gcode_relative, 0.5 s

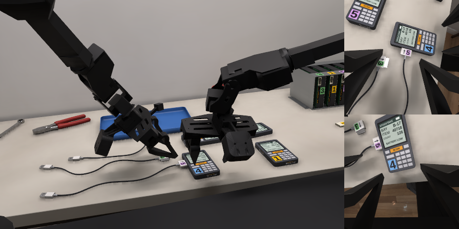R 314 71 46, 30 12 -95, 2 -99 -12, 66. L 395 146 47, 2 -61 -79, -100 -4 0, 66. Camera -338 278 427, 91 -18 -37, -22 -97 -7

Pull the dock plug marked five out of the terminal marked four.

T1 G91 G1 X0.1 Y0.8 Z-0.8 A0.3 B-0.1 C0.1 S66.0
T2 G91 G1 X-10.6 Y-3.0 Z-1.6 A0.3 B0.1 C-0.4 S47.6
